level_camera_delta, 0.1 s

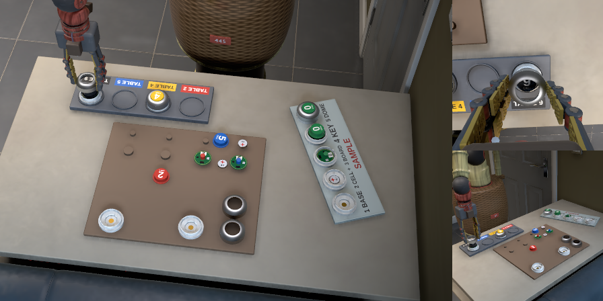R -321 1338 1210, 0 100 0, -99 0 12, 56. Base. Camera 1426, 2 80 59, 100 -2 0

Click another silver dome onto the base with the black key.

R500508500500500500488 B500500500
